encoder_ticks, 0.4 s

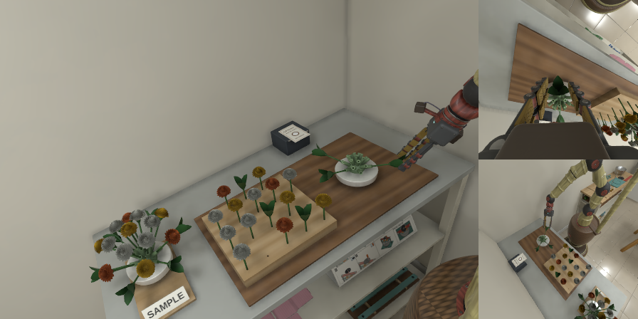R joints 28 -11 40 112 47 41 68, 478 -84 112, 34 36 -87, -74 68 -1, 45. Torso joints 116. Base. Camera -161 455 761, 81 -5 -59, -21 -96 -20
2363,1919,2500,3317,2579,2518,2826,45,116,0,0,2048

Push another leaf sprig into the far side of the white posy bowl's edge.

2362,1919,2501,3317,2580,2517,2827,58,116,0,0,2048
